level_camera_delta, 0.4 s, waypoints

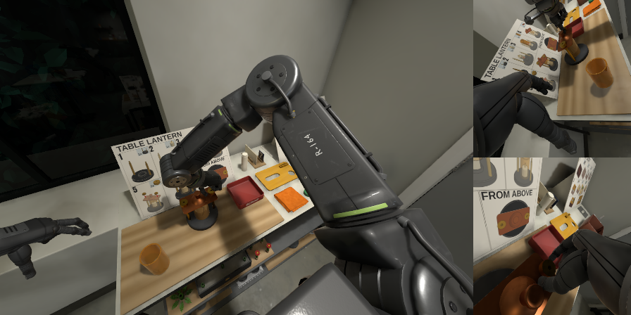R -91 454 360, 0 100 1, 74 0 68, 18, tips 12 18 104, 13 60 105, 6 36 63, -9 34 55, -18 33 50. L -392 385 137, 0 100 0, -49 0 -87, 81, tips 13 11 103, 20 -89 104, 5 -90 105, -9 -34 55, -18 -33 50. Base. Camera 591, 0 64 77, 100 0 0

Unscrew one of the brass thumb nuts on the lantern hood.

R500500499500488500493t500506500i500496500m500500500r500500500l501500499 L500500500500498500500t500500500m500500500r500500500l500500500 B500500500
